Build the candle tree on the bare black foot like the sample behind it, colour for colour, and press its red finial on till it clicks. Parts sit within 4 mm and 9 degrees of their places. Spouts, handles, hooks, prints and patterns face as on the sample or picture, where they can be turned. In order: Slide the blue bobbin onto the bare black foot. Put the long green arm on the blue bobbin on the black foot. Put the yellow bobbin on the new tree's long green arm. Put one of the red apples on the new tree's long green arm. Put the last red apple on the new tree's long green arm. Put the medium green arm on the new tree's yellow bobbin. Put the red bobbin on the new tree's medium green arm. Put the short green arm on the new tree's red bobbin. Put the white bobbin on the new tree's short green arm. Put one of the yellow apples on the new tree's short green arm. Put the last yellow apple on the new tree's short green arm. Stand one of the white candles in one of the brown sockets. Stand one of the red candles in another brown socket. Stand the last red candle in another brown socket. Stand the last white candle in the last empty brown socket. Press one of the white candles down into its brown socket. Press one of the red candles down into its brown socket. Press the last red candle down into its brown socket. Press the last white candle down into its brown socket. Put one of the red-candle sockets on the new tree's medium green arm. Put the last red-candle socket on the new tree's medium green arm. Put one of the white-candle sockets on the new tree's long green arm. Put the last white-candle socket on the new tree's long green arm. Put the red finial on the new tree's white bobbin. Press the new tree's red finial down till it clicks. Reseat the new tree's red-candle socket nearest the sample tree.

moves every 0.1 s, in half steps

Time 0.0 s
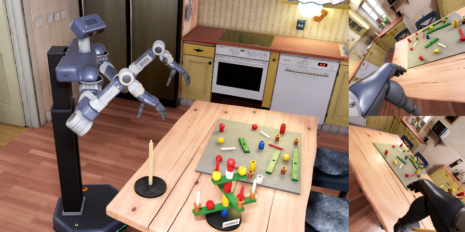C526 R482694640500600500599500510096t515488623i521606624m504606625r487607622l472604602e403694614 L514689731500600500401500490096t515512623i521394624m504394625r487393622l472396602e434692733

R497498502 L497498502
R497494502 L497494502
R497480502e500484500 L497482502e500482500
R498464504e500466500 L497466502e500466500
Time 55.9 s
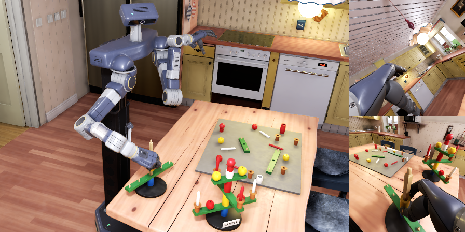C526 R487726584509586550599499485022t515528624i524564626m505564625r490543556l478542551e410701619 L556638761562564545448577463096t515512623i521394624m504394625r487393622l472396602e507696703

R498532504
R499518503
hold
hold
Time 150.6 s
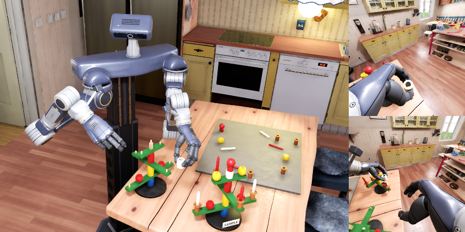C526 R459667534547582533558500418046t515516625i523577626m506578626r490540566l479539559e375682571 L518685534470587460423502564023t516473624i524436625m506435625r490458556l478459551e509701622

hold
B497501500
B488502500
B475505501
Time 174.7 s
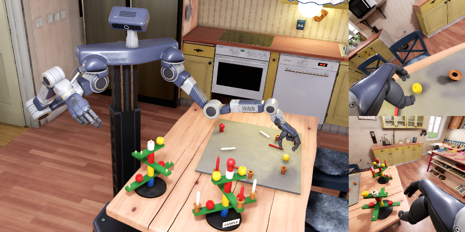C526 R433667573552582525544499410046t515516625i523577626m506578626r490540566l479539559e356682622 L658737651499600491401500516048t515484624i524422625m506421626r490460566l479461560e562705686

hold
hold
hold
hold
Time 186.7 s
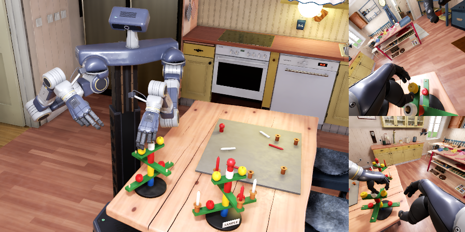C526 R433667572552582525544500410046t515516625i523577626m506578626r490540566l479539559e356682621 L479691574490600500516501599034t515477624i524429625m506429626r490460566l479460559e505700648

L503474505
L502492503l500501501
hold
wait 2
Lt500504501i500495501m499504497
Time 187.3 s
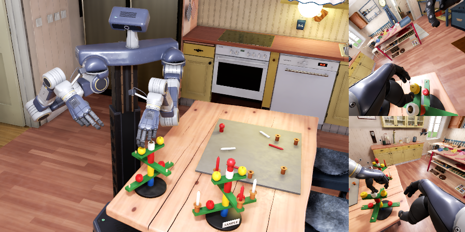C526 R433667572552582525544500410046t515516625i523577626m506578626r490540566l479539559e356682621 L479690574490600500516501599034t515477624i524428625m506429626r490460566l478461560e505698647

Lt500514502i498484502m499518486
Lt500526501i494475501m499524470
Lt500529498i493474498m500521457
Lt500521497i494482496
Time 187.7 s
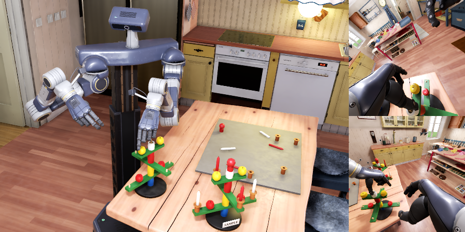C526 R433667572552582525544500410046t515516625i523577626m506578626r490540566l479539559e356682621 L479690574490600500516501599063t515506625i517400626m505456586r490460566l478461560e505698647

hold
Lm501501494
Lm500500496
L505496504t500497501i499504501
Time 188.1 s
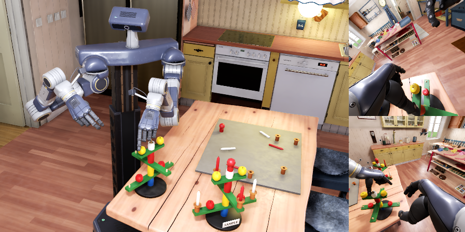C526 R433667572552582525544500410046t515516625i523577626m506578626r490540566l479539559e356682621 L479690574490600500516501599071t515512623i515394624m506457575r490460566l478461560e505698647

L519490505t500489501i499511501
L539484507499498498500i500511501
L566496512500498496500t500489500i500513495
L587512515499496494500t500491495i500513488
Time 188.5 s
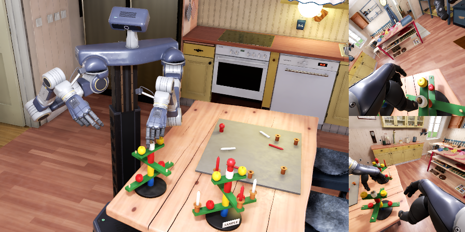C526 R433667572552582525544500410046t515516625i523577626m506578626r490540566l479539559e356682621 L490689575493600500515501599050t515499624i515412622m506457575r490460566l478461560e509698647

L595526522499496494500t500489489i501514483
L594532524500496493500t501488484i502511488
L589536528500496493500t501490486i502510494
L587538531500496493500t501488492i501510499
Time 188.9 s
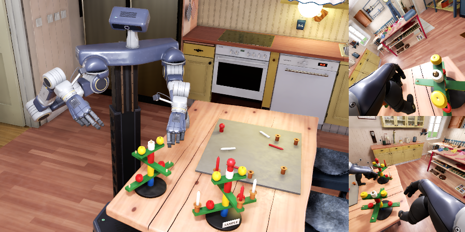C526 R434667572552582525544500410046t515516625i523577626m506578626r490540566l479539559e356682621 L510696580498600499512501599027t516484608i517427608m506457575r490460566l478461560e518705652

L586542534500496493500t501490497i500505500
L584544538499496494500t500495499i500503500
L582544542499498494500t500499500
L581544544500498493500
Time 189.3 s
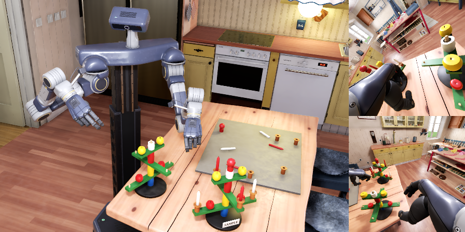C526 R433667572552582525544500410046t515516625i523577626m506578626r490540566l479539559e356682621 L529706588503600498510501600018t517477606i517431608m506457575r490460566l478461560e525713661

L579548548500496493500t501497500i500501500
L575548550500496493500t500498499i500504499m500500499l501500499
L572548552500496493500t500498500i500501500l501500500
L571550555500496493500t500497499i500504498l500500499
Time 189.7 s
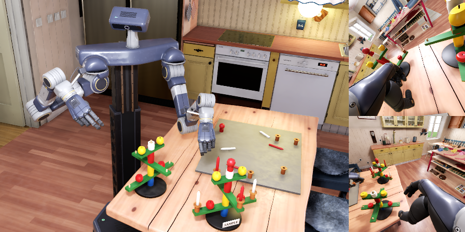C526 R433667572552582525544500410046t515516625i523577626m506578626r490540566l479539559e356682621 L546717599508600499506501600014t517474606i517433608m506457574r490460566l479461559e528722672

L569552559500496493500t500499500i500499500m500499501l500500501
L565550561500496493500
L562552563501496495500t500501501
L558552565501496495500
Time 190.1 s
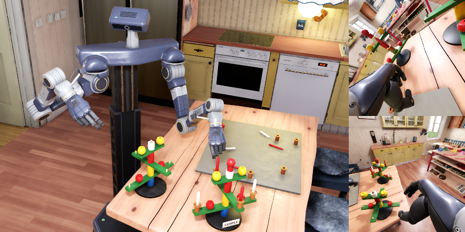C526 R434667572552582525544500410046t515516625i523577626m506578626r490540566l479539559e356682621 L561729612513599499503500600014t517473606i517432607m506456574r490460566l479461560e528729684

L557554566500498493500
L555556567500498493500
L548554564500496496500
L542552557500496496500
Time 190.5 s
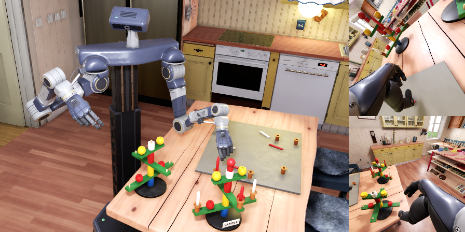C526 R434667572552582525544500410046t515516625i523577626m506578626r490540566l479539559e356682621 L572741626517598499501500600015t517474607i517432607m506456575r490460566l479461560e524734696

L530546542
L517534527501500497500
L507518515
hold
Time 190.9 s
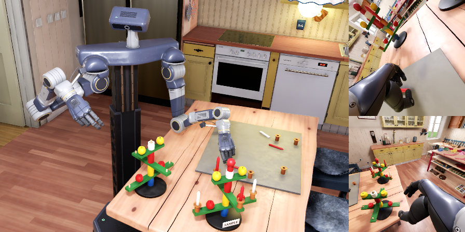C526 R434667572552582525544500410046t515516625i523577626m506578626r490540566l479539559e356682621 L576747630519598500501500600015t517474607i517432607m506456575r490460566l479461560e520735700

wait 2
L501498502
B499500501
B492504511
B481509528
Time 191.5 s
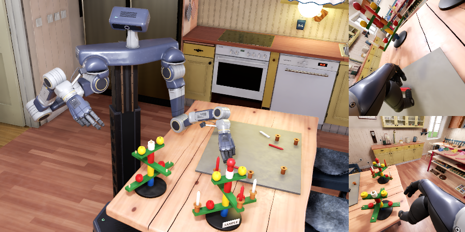C526 R435668572552582526545500411046t515516625i523577626m506578626r490540566l479539559e357682622 L576747633519598501500500600015t517474607i517432608m506456575r490460566l479461560e521735703

Ll500500499 B470514543
B465515549
B468514544
B479510530
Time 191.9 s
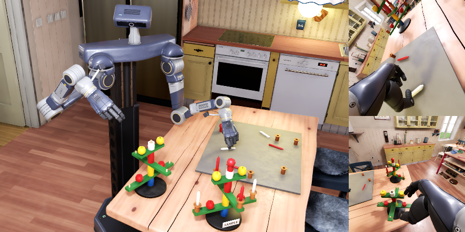C526 R453666589547582532557499418046t515516625i523577626m506578626r490540566l479539559e369682625 L585747668519598502486501599015t517474607i517432608m506456575r490460566l478461559e519735727

hold
hold
hold
hold
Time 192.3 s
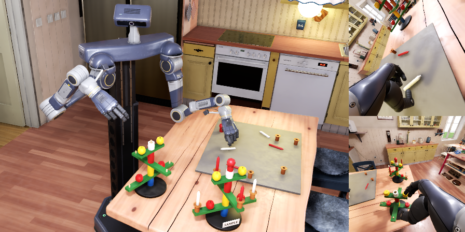C526 R455668588547582534558500419046t515516625i523577626m506578626r490540566l479539559e371682625 L585748670519598503484500599015t517474607i517432608m506456575r490460566l478461559e519735730

hold
hold
hold
hold
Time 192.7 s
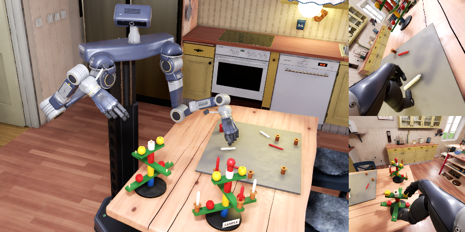C526 R455667590547582533559499419046t515516625i523577626m506578626r490540566l479539559e370682625 L586747672519598503484500599015t517474607i517432608m506456575r490460566l478461559e519735731

hold
hold
L508518493
L515536486
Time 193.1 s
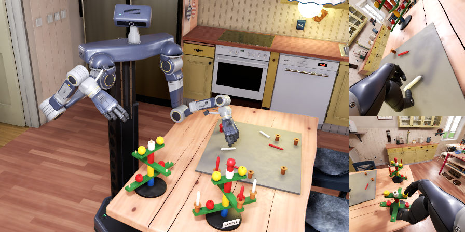C526 R455668589547582534559500419046t515516625i523577626m506578626r490540566l479539559e371682625 L586749670519598503484500599015t517474607i517432608m506456575r490460566l478461559e519735730

L514542489
L509536495
L504522500
hold
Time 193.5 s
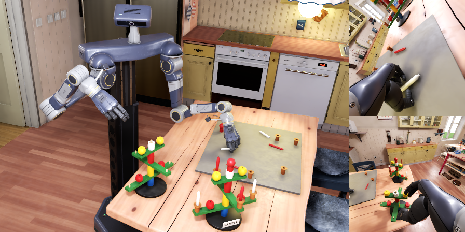C526 R455667589547582534558500419046t515516625i523577626m506578626r490540566l479539559e371682625 L589756668519598503484500599014t517474606i518433607m506456575r490460566l478461559e519735731

hold
hold
Lt501496500i500503501
Lt501495500i500504501
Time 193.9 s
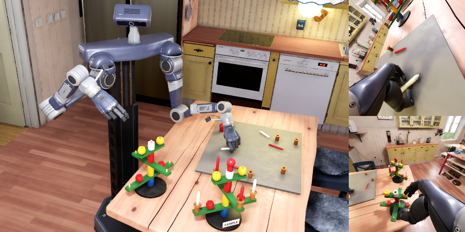C526 R455667589547582534558500419046t515516625i523577626m506578626r490540566l479539559e371682625 L589756668519598503484500599012t517472606i518434607m506456575r490460566l478461559e519735731

hold
Lt500497500i500504501
L499504505i500504501
Lt500498500i500504501
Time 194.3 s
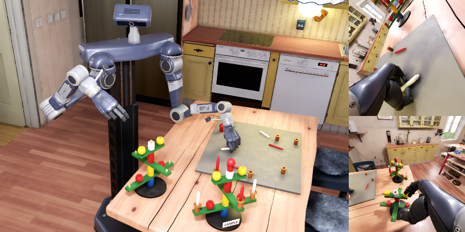C526 R455667589547582534558500419046t515516625i523577626m506578626r490540566l479539559e371682625 L589756667519598503484501599006t517468606i518438607m506456574r490460566l478461559e519735731

Lt500498500i500504501
Lt500497500i500504501
Lt500497500i500505501
Lt500497500
Lt500501499i500501499m500500499
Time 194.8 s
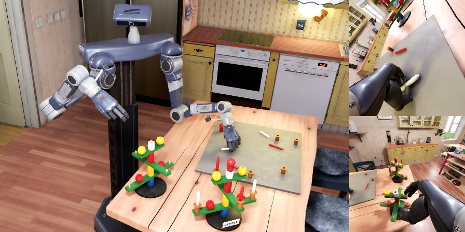C526 R455667589547582534558500419046t515516625i523577626m506578626r490540566l479539559e371682625 L589756667519598502484501599001t517465607i518442608m506456574r490460566l478461559e519735731

Lt501498498i501503498m500500497r500500498l501499498
Lr500500497
Lm500500497r500500497l501499497
Lt500497499m500500497r500500497
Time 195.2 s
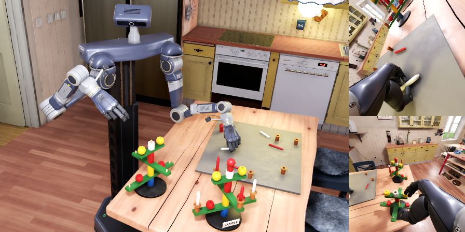C526 R455667589547582534559500419046t515516625i523577626m506578626r490540566l479539559e371682625 L589756667519598503484501599001t518465606i519442607m506456571r490460563l479460557e519735731

Lm500500497r500500497l500500498
Lm500500497r500500497l500500498
L499500505m500500497r500500497l500500498
L499484503501498502500
